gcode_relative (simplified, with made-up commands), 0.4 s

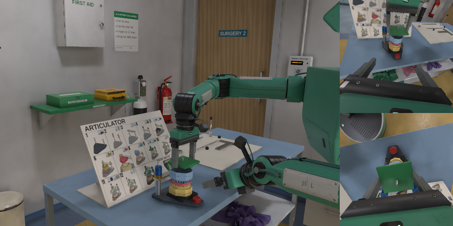R 593 27 150, 0 0 -100, 57 82 0, 85. L 465 193 156, 50 -71 -50, -82 -57 -1, 110. Base. Camera 538 1056 540, 10 -97 -21, -99 -11 3

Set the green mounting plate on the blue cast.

T1 G91 G1 X-0.3 Y-1.5 Z-0.3 A0.0 B0.0 C0.0 S75.4
T2 G91 G1 X0.0 Y0.3 Z-0.1
